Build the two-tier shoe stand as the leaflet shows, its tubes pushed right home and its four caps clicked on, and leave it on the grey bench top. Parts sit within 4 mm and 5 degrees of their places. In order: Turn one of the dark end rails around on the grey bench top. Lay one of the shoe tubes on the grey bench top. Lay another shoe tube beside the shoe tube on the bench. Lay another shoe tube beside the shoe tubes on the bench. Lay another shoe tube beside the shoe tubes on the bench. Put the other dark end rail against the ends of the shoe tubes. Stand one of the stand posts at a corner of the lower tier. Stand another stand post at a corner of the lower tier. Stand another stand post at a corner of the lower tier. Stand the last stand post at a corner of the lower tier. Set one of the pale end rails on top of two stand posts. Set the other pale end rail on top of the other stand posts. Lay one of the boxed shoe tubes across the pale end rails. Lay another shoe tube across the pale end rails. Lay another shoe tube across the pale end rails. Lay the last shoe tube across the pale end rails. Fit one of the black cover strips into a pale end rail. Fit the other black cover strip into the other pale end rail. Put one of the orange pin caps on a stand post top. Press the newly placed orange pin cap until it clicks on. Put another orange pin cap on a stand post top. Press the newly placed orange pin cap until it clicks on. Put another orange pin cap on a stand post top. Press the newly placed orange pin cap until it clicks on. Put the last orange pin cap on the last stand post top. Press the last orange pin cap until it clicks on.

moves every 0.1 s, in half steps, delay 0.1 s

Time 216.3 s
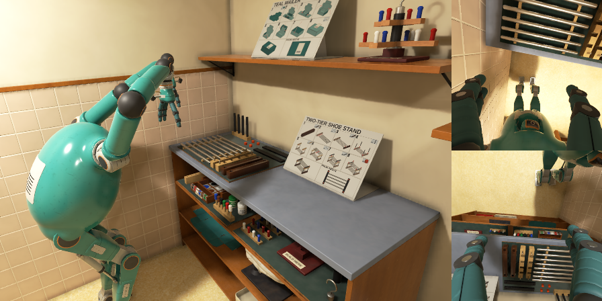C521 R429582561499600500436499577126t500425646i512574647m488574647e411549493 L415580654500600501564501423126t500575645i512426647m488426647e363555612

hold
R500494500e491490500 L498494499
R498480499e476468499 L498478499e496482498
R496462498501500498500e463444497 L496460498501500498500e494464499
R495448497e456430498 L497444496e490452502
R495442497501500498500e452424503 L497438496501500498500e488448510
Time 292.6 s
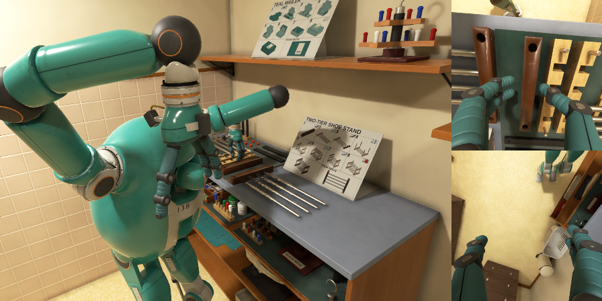C521 R475559357500600500550500587126t500425646i512574647m488574647e404518370 L501639590500600500446500584040t500529646i512472647m488472647e544554534

hold
L500500500
L507504505
L519512513
L530520520
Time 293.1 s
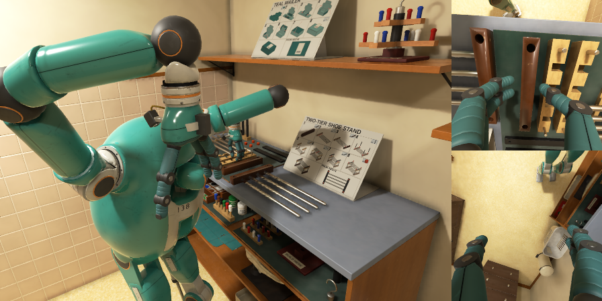C521 R475559357500600500550500587126t500425646i512574647m488574647e404518370 L502639590500600500447500585040t500529646i512472647m488472647e544554534

L539526527500502500500
L537530525
L526532518
L513534510t500494500i500505500m500505500
L506532503500500500500
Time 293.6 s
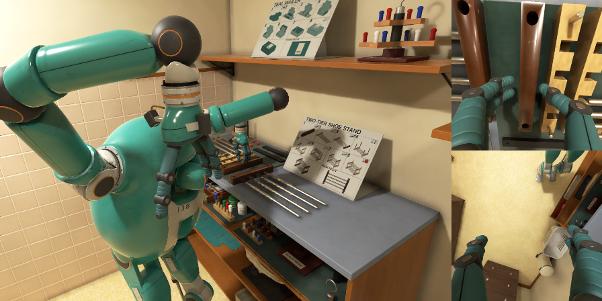C521 R475559357500600500550500587126t500425646i512574647m488574647e404518370 L510646596500600500448500585040t500529646i512472647m488472647e544558536

L500524500t500494500i500505500m500505500
Lt500499500i500505500m500505500
Li500505500m500505500
Lt500498499i500501500m500501500
L500500500t500486496i500507498m500507498
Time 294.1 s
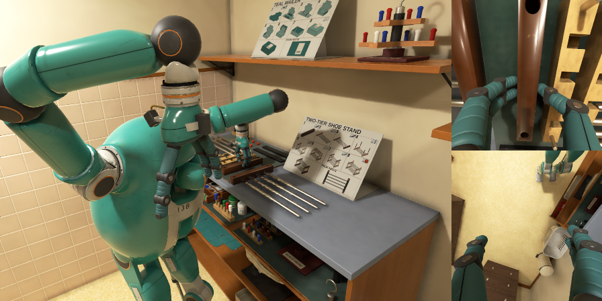C521 R475559357500600500550500587126t500425646i512574647m488574647e404518370 L510651596500600500448500585030t500525646i512478647m488478647e544560538

L500488500t500474489i500515494m500515494
L500464500t500468484i500523490m500523490
L508450485t500470485
L524450459i500524490m500524490
L539466435t500471486
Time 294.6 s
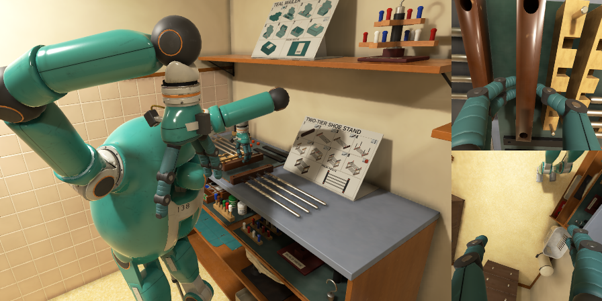C521 R475559358500600500550500587126t500425646i512574647m488574647e404518370 L512644594500600500448500585025t500521645i512478646m488478646e544557534

L549484418
L555496408e490480392
L555498406e482484391
L555498408e476490392
L555500408e470494395
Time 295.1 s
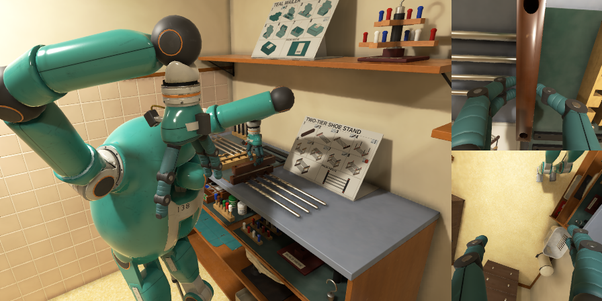C521 R475559357500600500550500587126t500425646i512574647m488574647e404518371 L525640571500600500448500585025t500521645i512478646m488478646e543552507

L557500407
L555498408
L555498408
L555498408
L555498408
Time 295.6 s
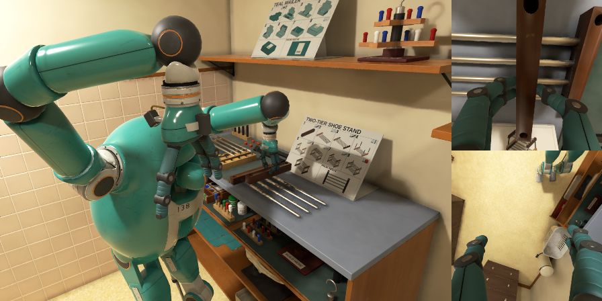C521 R475559357500600500550500587126t500425646i512574647m488574647e404518371 L540640546500600500448499585025t500521645i512478646m488478646e532552480

L555498408
L555500408e456502450
L557500409
L557500409498498500500
L555502408
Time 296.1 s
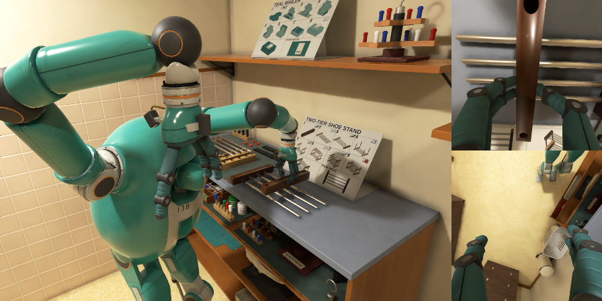C521 R475559357500600500550500587126t500425646i512574647m488574647e404519370 L555641522500600500448500585025t500521645i512478646m488478646e520553464

L555506408e470540466
L555510408e476546471
L554514410e485534480
L554516410e493524489
L551516416e499522494
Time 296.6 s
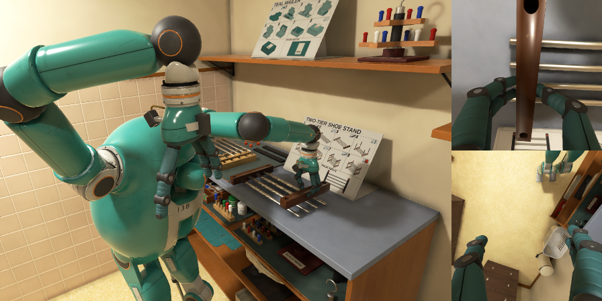C521 R475559357500600500550500587126t500425646i512574647m488574647e404518370 L570643497499600500447500585025t500521645i512478646m488478646e513562456

L546514425e500524498
L534520444e503538496
L521524466e502538498
L508532487
L503530496
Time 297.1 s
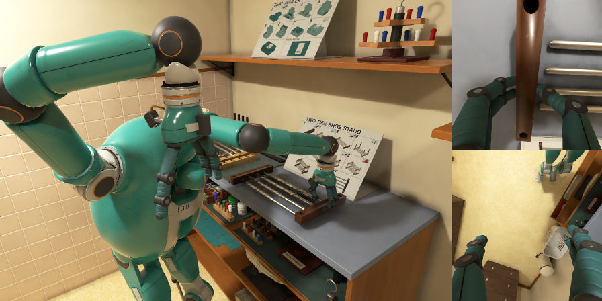C521 R475559357500600500550500587126t500425646i512574647m488574647e404518370 L579649482499600500447500585025t500521645i512478646m488478646e513571454

L500526502
L500512500
hold
hold
hold
hold
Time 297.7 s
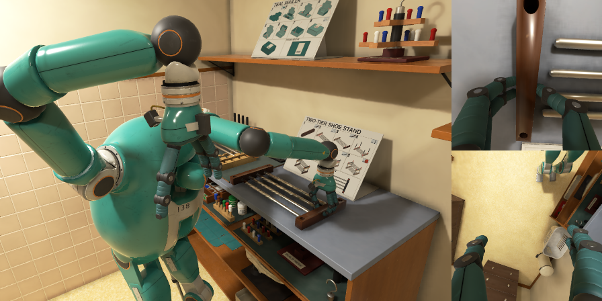C521 R475559357500600500550500587126t500425646i512574647m488574647e404518371 L579653482500600499447500585025t500521645i512478646m488478646e513574455

L500502500t500472487i500525490m500525490
L500504500
hold
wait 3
L494500513500502500500
L487500524
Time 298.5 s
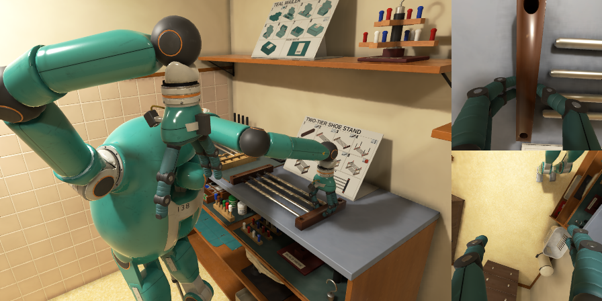C521 R475559357500600500550500587126t500425646i512574647m488574647e404518371 L579654482500600499447501585025t500521645i512478646m488479646e513574455

L486500526500502500500
L489500519
L492500515
L492500513
L492500513
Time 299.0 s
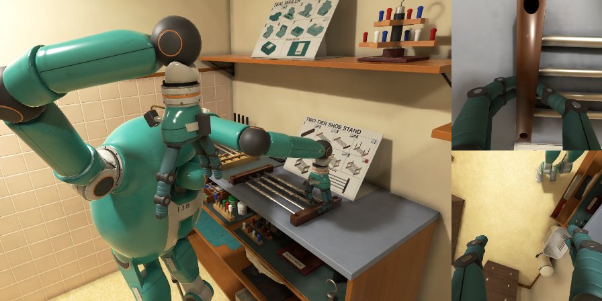C521 R475559357500600500550500587126t500425646i512574647m488574647e404518371 L576654487500600499448501586025t500521645i512479646m488479646e513573454

L492500511
L493500509
hold
L499500504
hold
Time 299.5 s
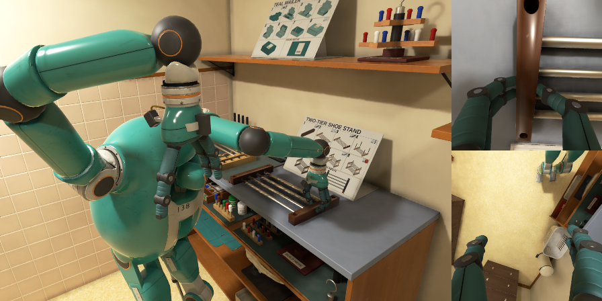C521 R475559357500600500550500587126t500425646i512574647m488574647e404518371 L575654489500600499448501586025t500521645i512479646m488479646e513573454

L500500502
L495500505
L491500509
L487500510
L487500510
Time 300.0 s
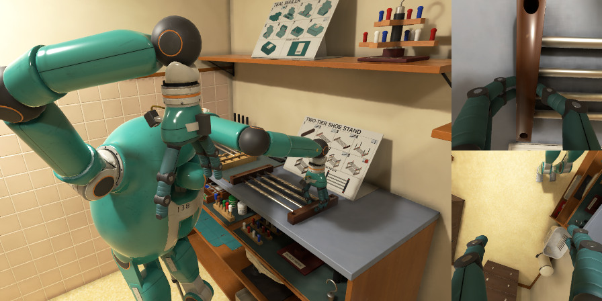C521 R475559357500600500550500587126t500425646i512574647m488574647e404518371 L574654490500600499448501586025t500521645i512478646m488479646e513573454

L487500510
L489500511
L493500507
hold
hold
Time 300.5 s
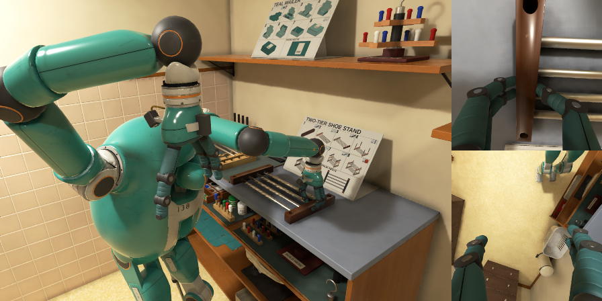C521 R475559357500600500550500587126t500425646i512574647m488574647e404518371 L572654492500600499448501586025t500521645i512478646m488478646e512573454

hold
Lt500486495i500514495m500513495
Lt500501500i500501500m500501500
Lt500502500i500499500m500499500
Lt500503500i500498500m500498500
Lt500504500i500498500m500498500
Lt500505500i500498499m500498499
Lt500504500i500498499m500498499
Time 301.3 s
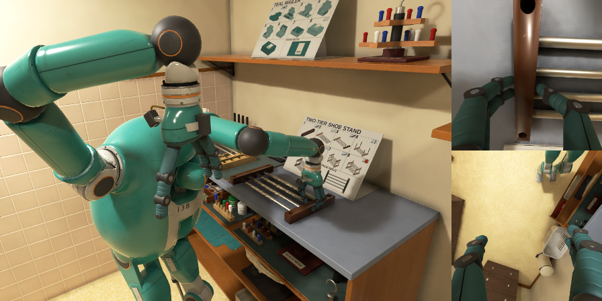C521 R475559357500600500550500587126t500425646i512574647m488574647e404518371 L571654492500600499448501586034t500524645i512473647m488473647e511573454

Lt500503500
L500490500
L500470500
L506452515500502500500t500496500i500504500m500504500
L517446541500508500500
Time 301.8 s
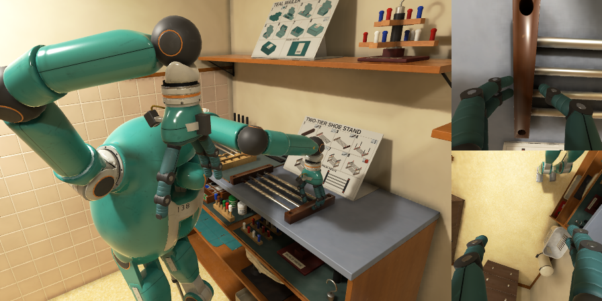C521 R475559357500600500550500587126t500425646i512574647m488574647e404518371 L571651493500600499448501586040t500528645i512471646m488471646e511571453

L528448564500512500500i500504501e542466534
L530454577500514500500t500497501i500504501m500504501e552468545
L532458581500514500500i500505500m500504500e554474550
L534458581500514500500t500501500i500501499m500501500e551476555
L532460581500514500500t500494498i500505498m500504499
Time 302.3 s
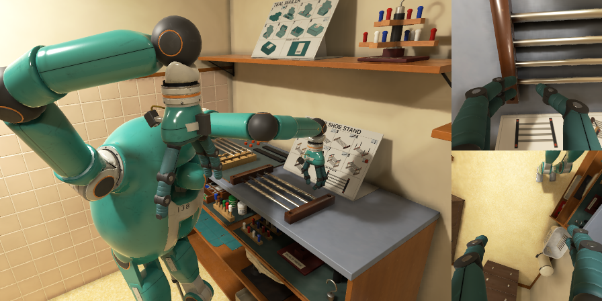C521 R475559357500600500550500587126t500425646i512574647m488574647e404518370 L578638509500600499457501590030t500523646i512476647m488476647e522563463

L530460579502514500500t500499500i500501500m500502500
L525470568502512500500t500495499i500503500m500503500
L522474549500508500500t500491497i500507498m500506498
L512484528500506500500t500501500i500500501m500500501
L505492511t500504501i500498501m500499501
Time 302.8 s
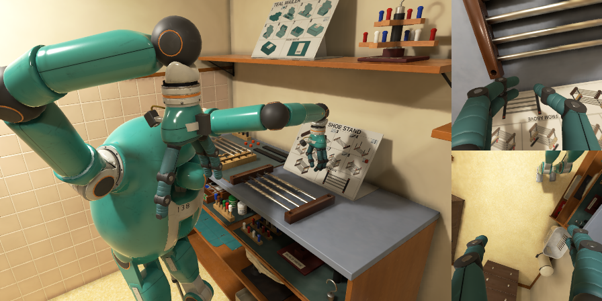C521 R475559357500600500550500587126t500425646i512574647m488574647e404518371 L585629528499600500468500595020t500518644i512481646m488480646e532559476

L500498502
Lt500503501
hold
B499501500
B496504501
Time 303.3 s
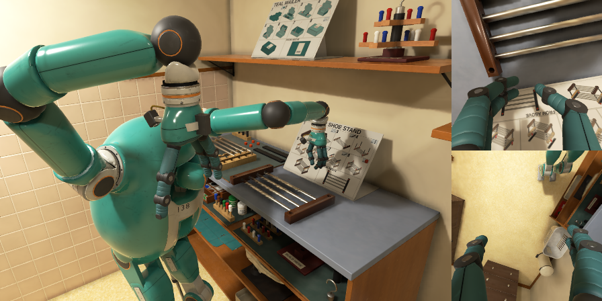C521 R475559357500600500550500587126t500425646i512574647m488574647e404518370 L586628529499600500469500595025t500522645i512479647m488480647e533559478

B492507503
B488511505
B484515507
B480519508
B476523509
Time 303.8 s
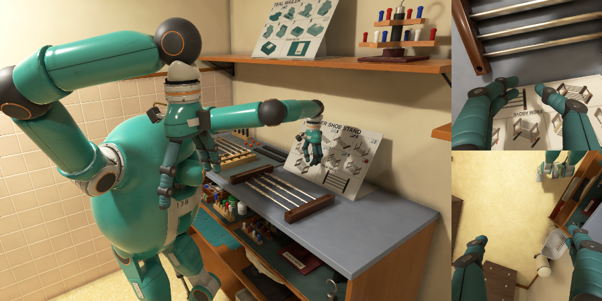C521 R475559366500600500548500588126t500425646i512574647m488574647e403518376 L582628540499600500467500595025t500522645i512479647m488480647e531559485

B472526510
B469528512
B467530513
B465533514
B463535515
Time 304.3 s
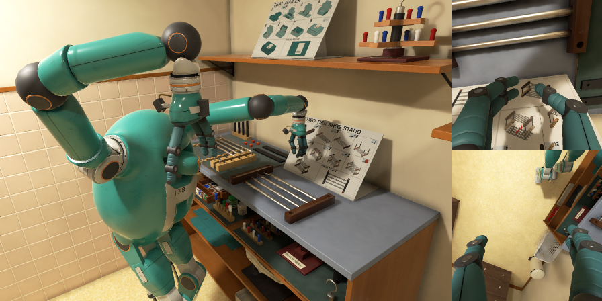C521 R473559389500600500545500590126t500425646i512574647m488574647e401518395 L573628567499600500463500593025t500522645i512479647m488480647e524559509

B461536515
B459537515
B458538516
B458539517
B458539516
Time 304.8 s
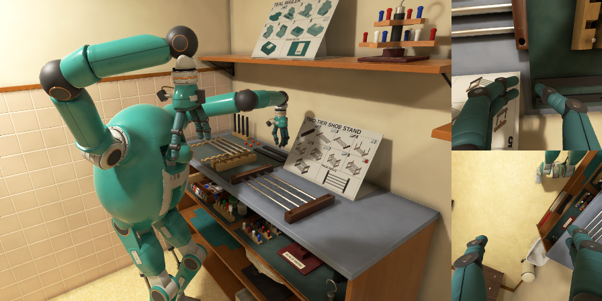C521 R469559419500600500539500592126t500425646i512574647m488574647e397518421 L558628603499600500458500591025t500522645i512479647m488480647e513559542

B459538516
B460537516
B461535515
B463534514
B465532513
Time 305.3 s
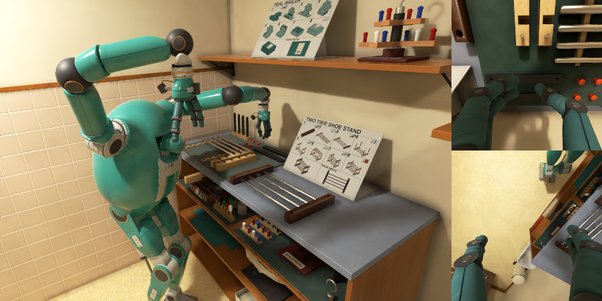C521 R463559450500600500534500594126t500425646i512574647m488574647e391518448 L541628639499600500453500588025t500522645i512479647m488480647e500559575

B468530513
B471527512
B474524510
B477521509
L501500498 B481518507
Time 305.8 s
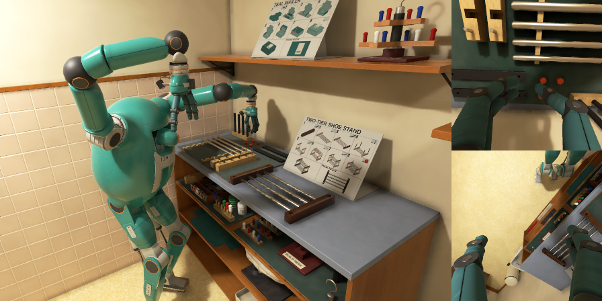C521 R457559472500600500530500595126t500425646i512574647m488574647e385518468 L527628664499600500449500586025t500522645i512479647m488480647e488559600

B485514506
B489511504
B493507503
hold
hold
